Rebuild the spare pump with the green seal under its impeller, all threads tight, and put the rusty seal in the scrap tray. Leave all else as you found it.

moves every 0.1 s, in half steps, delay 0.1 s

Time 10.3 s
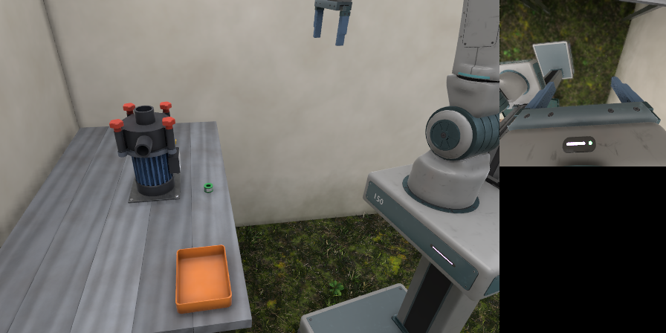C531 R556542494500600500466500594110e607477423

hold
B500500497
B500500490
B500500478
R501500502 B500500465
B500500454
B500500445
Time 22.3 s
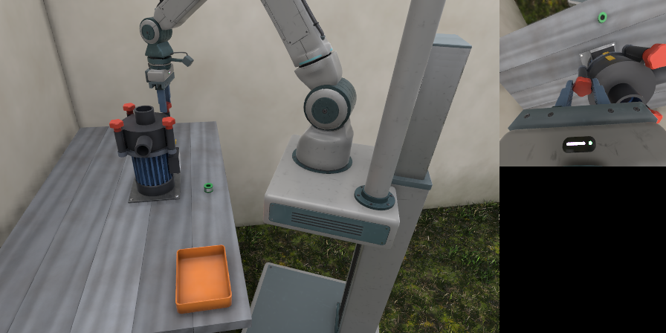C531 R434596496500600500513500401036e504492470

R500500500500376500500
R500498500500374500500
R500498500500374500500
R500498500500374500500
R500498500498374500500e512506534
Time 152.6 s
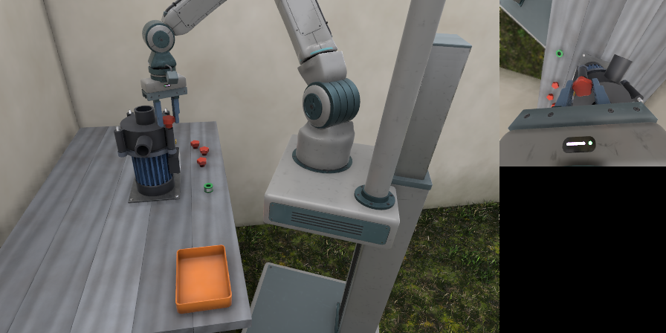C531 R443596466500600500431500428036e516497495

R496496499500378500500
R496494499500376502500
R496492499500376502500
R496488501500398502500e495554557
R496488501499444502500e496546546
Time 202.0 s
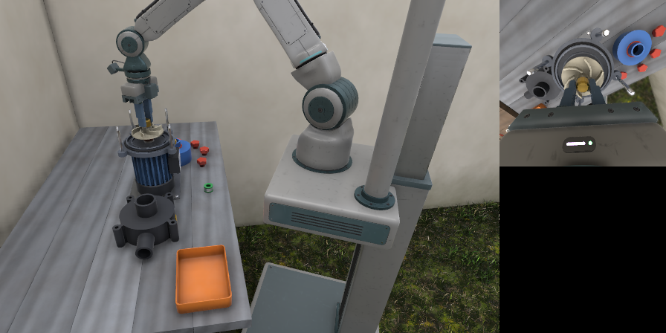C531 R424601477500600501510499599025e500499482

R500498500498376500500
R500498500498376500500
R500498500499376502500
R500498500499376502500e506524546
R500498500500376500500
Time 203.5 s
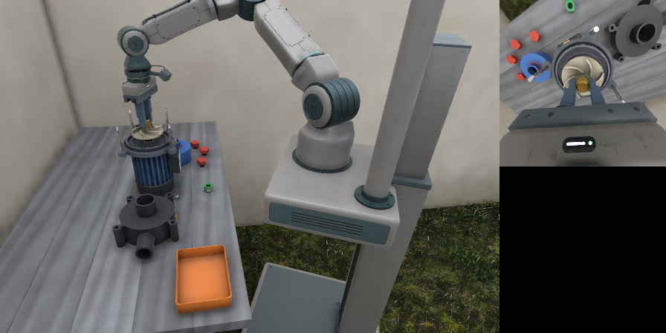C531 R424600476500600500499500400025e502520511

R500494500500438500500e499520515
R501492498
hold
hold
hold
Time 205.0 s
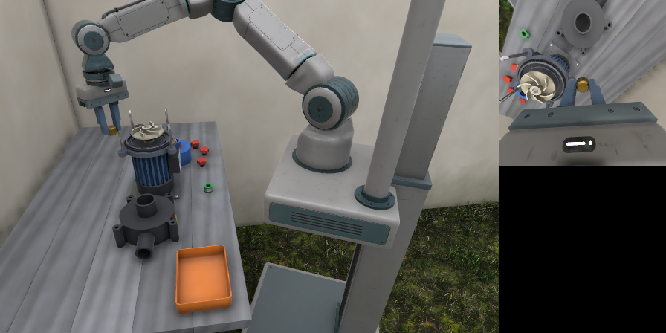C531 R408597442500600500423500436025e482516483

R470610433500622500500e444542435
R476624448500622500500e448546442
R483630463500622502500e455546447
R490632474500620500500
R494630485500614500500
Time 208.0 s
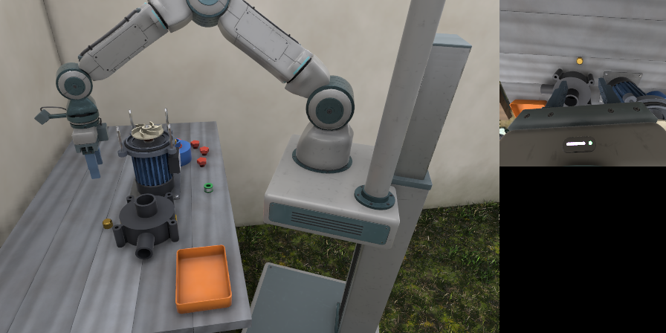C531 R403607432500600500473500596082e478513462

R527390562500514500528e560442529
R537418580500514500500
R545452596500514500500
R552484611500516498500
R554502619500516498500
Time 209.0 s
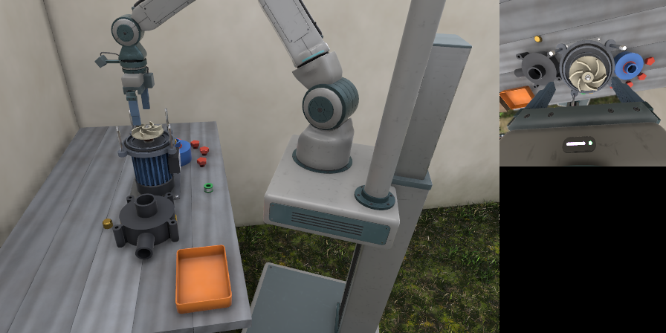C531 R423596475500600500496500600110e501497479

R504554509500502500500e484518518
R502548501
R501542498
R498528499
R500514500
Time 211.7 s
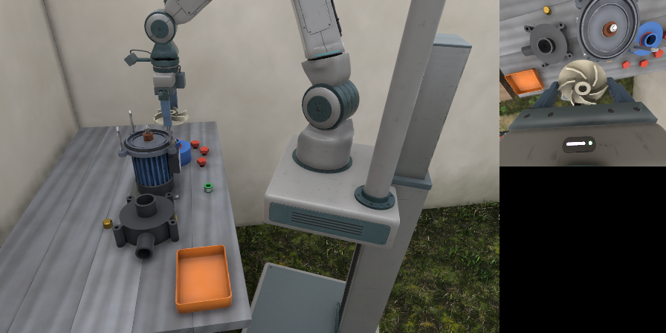C531 R452590456499600500497500600092e524481463

R560586457e484506502
R546610467e451520520
R533626476
R524630480
R517630486
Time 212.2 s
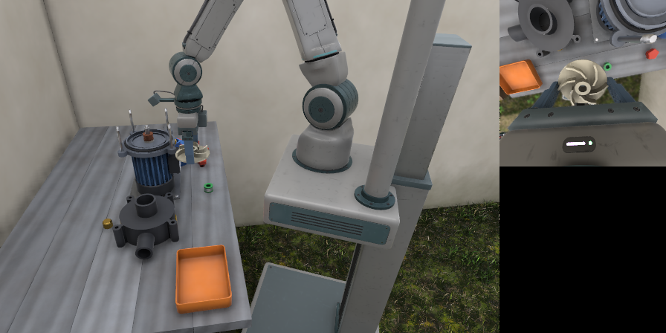C531 R463617448500600500497500600092e511487466

R512630491
R509622494
R505610497
R504592499
R502574500
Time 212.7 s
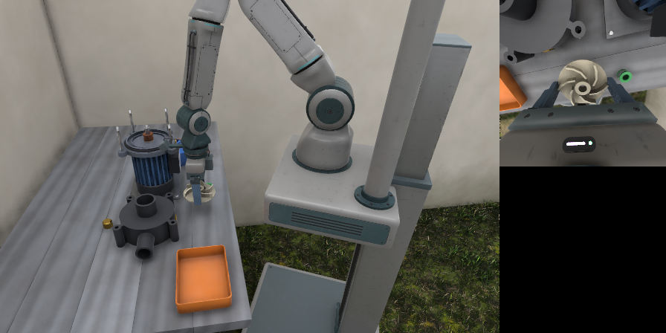C531 R465647447500600500497500600092e486503457

R500556500
R500542500
R500532502
R500524502
R500514500
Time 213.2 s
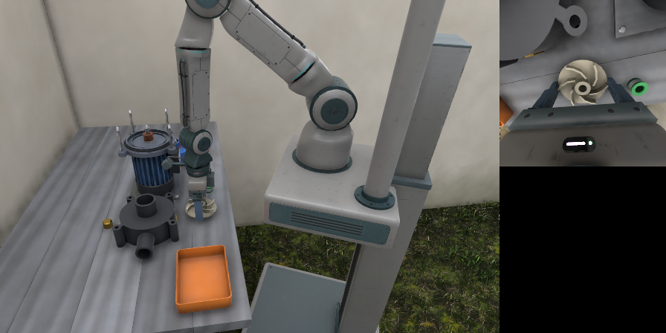C531 R465658447500600500497500600092e477512449

hold
hold
R500500500
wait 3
R500500500500500500518
hold
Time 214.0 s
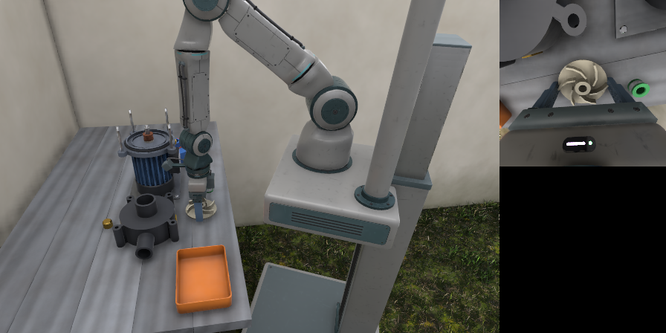C531 R465658447500600500497500600092e477512449

hold
hold
R500498500
R500482500
R500462500
R500432500
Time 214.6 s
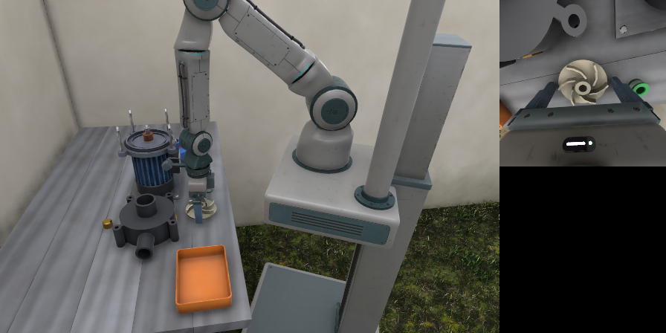C531 R465656446500600500497500600110e480509451

R498408500500500500476
R493384506
R486370511500500500460
R477364518500500500462
R468366522
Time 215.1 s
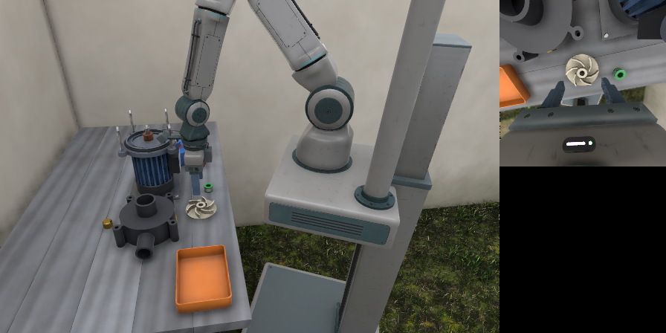C531 R463629448499600501497499600048e503491465

R454374531
R440382543
R424398554
R412414563
R401438570
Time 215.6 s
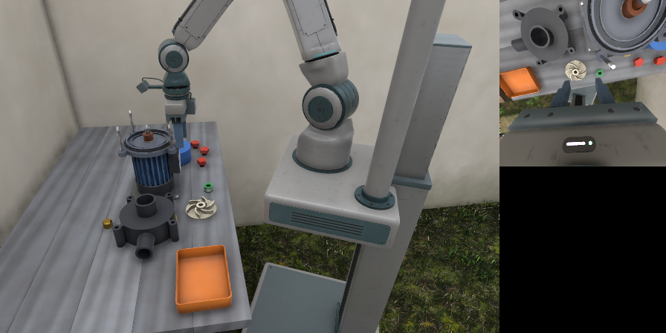C531 R450600458500600500497499600048e516485469

R396458575e452536550
R366462588
R492506508500498498500 B501500499
hold
R492506510503498503497
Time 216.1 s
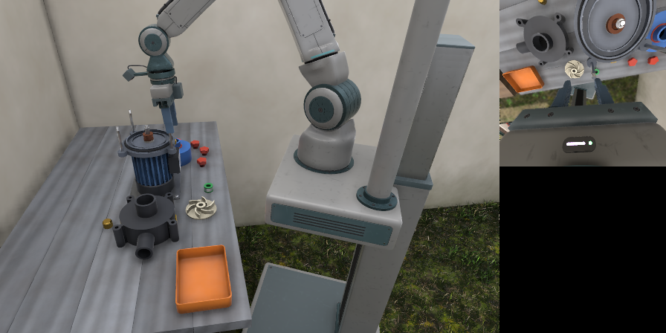C531 R447597460510599495498505600048e512488473

hold
hold
R500486498504498501500
R498470500509498502500
R498454499508498508500
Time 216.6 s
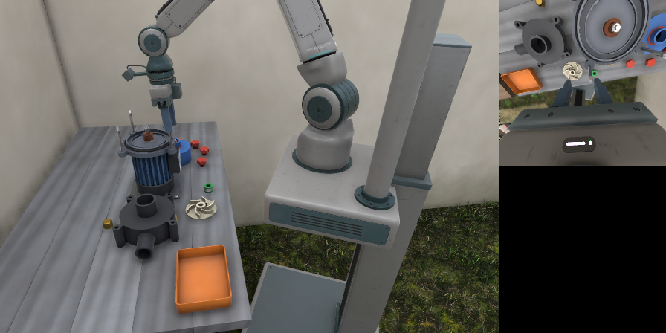C531 R446596462508600498497502600044e514487471

R495452503505498511500
R479462515501498512500
R463474525500500510500
R445488537
R435496546
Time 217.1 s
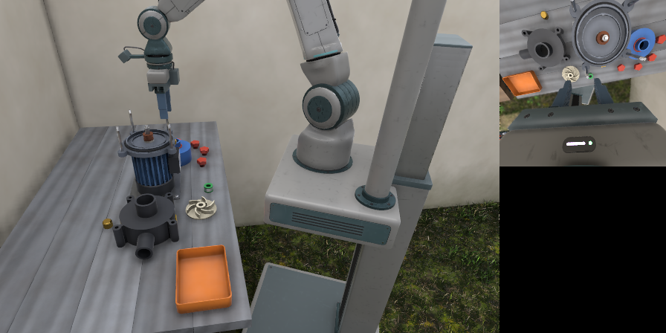C531 R441586464499600501496498600044e517485469

R431504549
R434508544
R452522532
R468536522
R484538512
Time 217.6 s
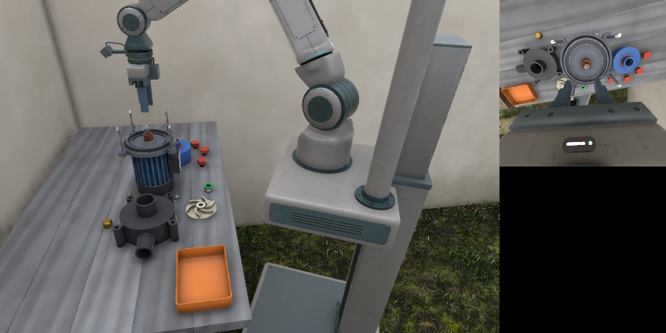C531 R426589475499600501496499600044e505494477

R495530503
R500516500
hold
hold
hold
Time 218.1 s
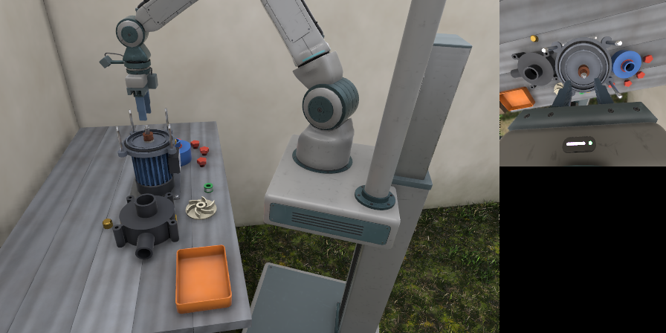C531 R424594476499600502496498600044e503495477

hold
R498518502498500498504
R497536505e484520520
R497550505498500498500
R500550502
R502550500
R500550500
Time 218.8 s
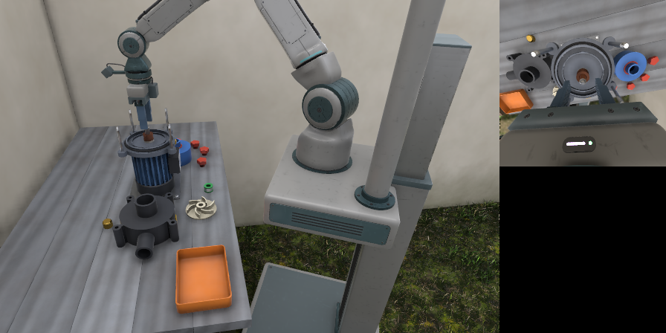C531 R424604476500600500496500600048e499500481

R500544500
R500534500
R502518500
hold
hold
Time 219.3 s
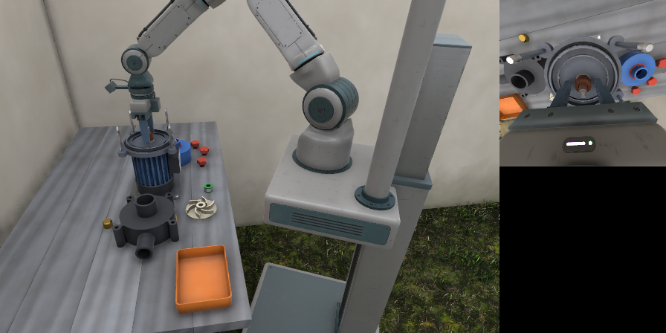C531 R424612476500600500496500600048e496503482

hold
hold
R498500500
R496500501500500500472
hold
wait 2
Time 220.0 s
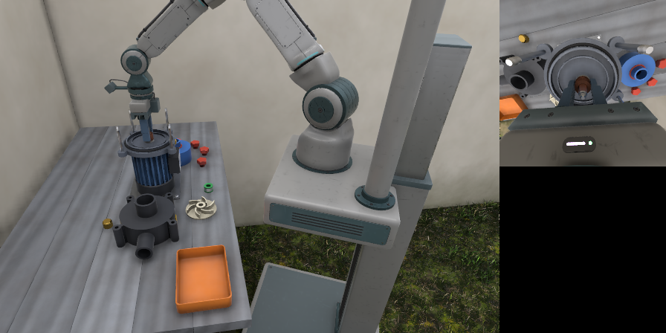C531 R424612476500600500496500600029e495503482

R502496500
R502480500
R502462500
R500446500
R500440500
R500432500
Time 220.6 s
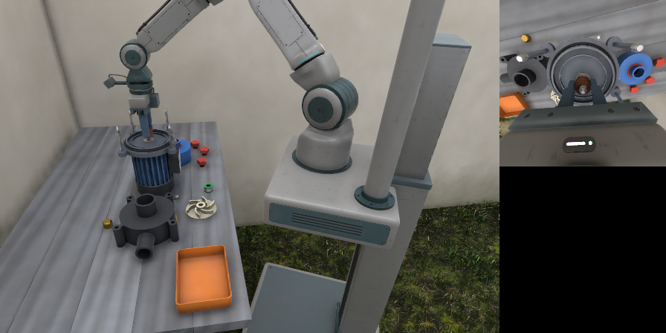C531 R424606476500600500496500600029e499500481

R502432500
R506442490
R513470476
R527482449
R541484421
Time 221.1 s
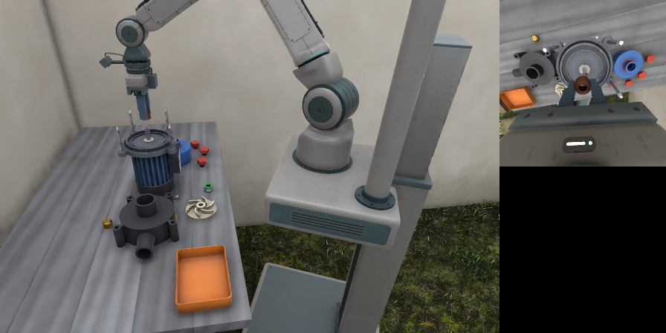C531 R425594473499600500496500600029e505494476

R554484397
R562488385
R563494381
R565496379e531476456
R565498379
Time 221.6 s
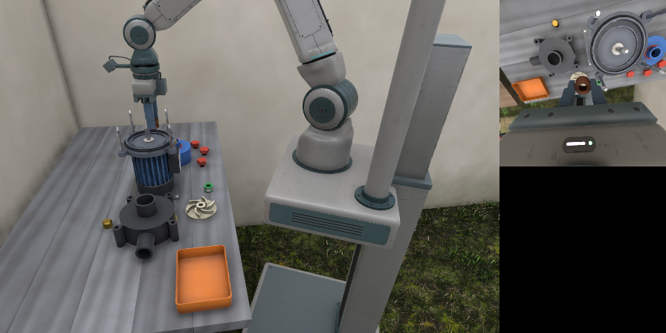C531 R439591446499600500496500600029e513486463

R565502380
R565506379
R563512379
R563518381
R562526383
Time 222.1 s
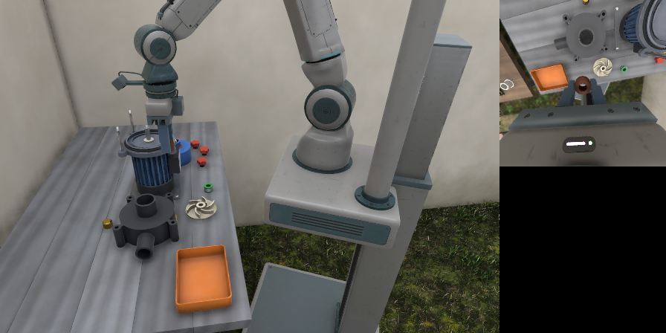C531 R455592416499600500496500600029e517483452

R560538386
R559550390
R554566397498500498500
R550580406
R542598423
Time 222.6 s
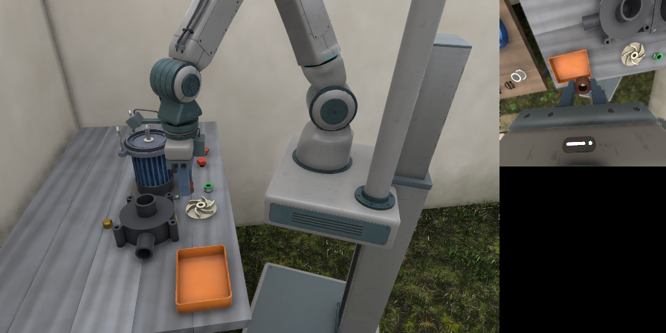C531 R470605388500600500496500600029e507488439

R533606439
R524604460500500500500e442554435
R513592476e453550445
R506574490e463540457
R503554495
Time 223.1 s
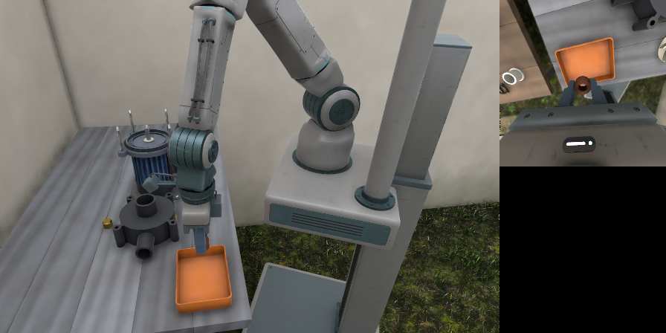C531 R476630376500600500496500600029e493500423

R502530500
hold
hold
hold
R500500500
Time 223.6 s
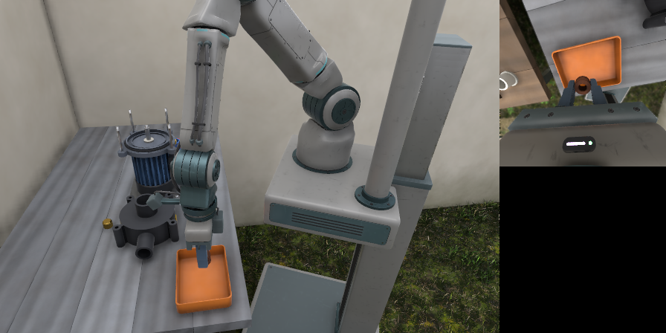C531 R477635376500600500496500600029e492502421

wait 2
R494516508
R489532515
R484552520
R484562520
R489566515
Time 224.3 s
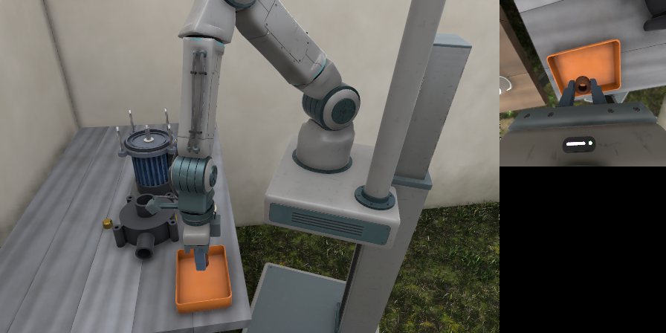C531 R474643379500600500496500600029e487508418

R494558510
R498544502
R500532502
R500524500
R500520502
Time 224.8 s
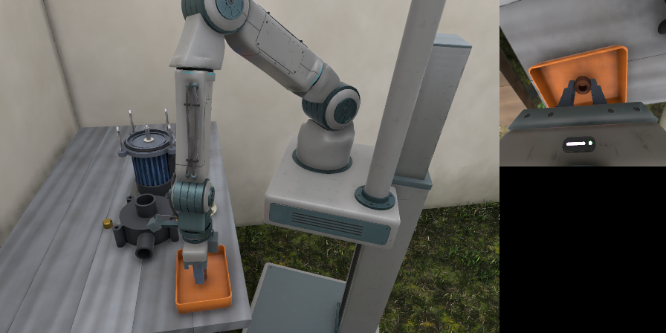C531 R473655381500600500496500600029e484515411

hold
R500504500
hold
hold
R500500500
hold
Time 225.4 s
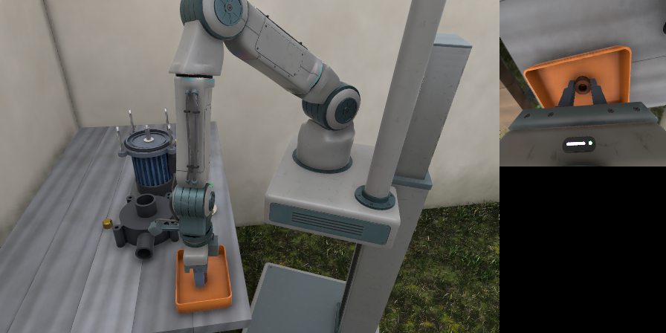C531 R473657380500600500496500600029e484516410

hold
hold
R500500500500500500519
hold
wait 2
R500492502
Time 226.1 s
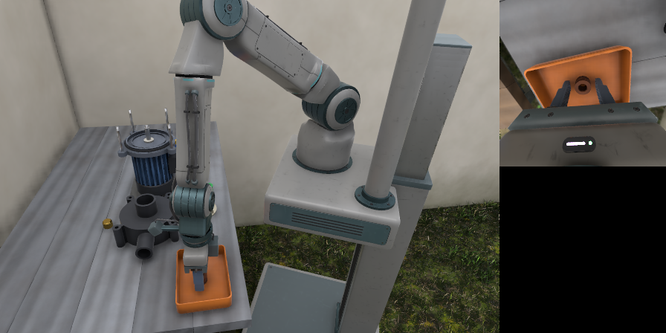C531 R473657380500600500496500600048e484516410

R500476502
R501458506
R500450516500502500503
R497450540500504500500
R496458573500504500500
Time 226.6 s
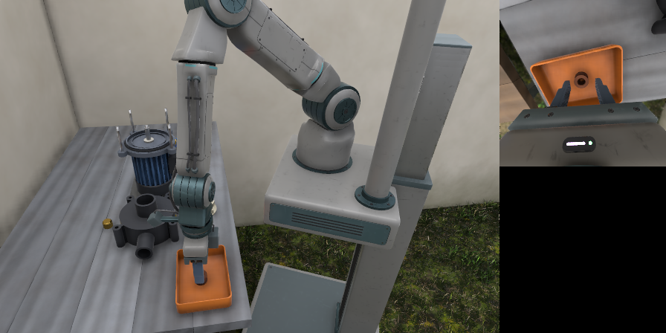C531 R473648383500600500497500600051e487509418

R495468602500506500500
R493478621500506500500
R492486627500506500500
R493492631500506498500
R493496631500508500500
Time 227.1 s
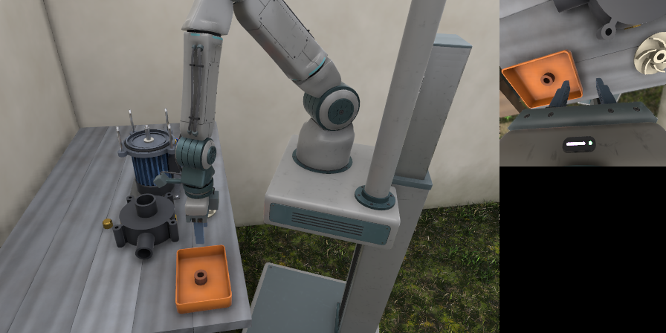C531 R472642410499600500502500600051e489500437

R491498631500508500500e502492590
R493500629500506500500e503496594
R493502631500506500500e506500599
R493504629502508500500
R492506625502508500500
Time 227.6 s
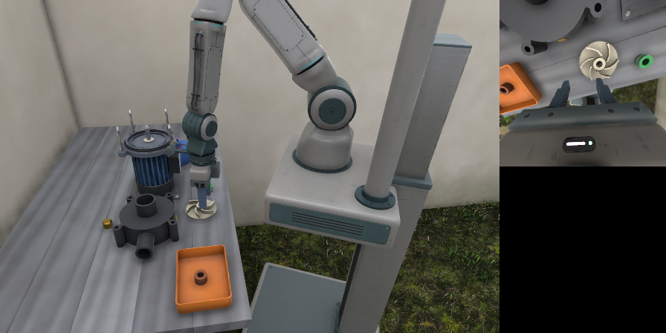C531 R470642443500600499508501600051e491499461

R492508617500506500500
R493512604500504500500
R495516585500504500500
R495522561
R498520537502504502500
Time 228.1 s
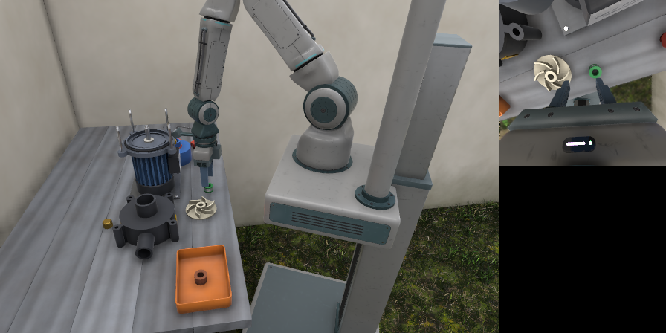C531 R468645469500600499513501599051e493503480

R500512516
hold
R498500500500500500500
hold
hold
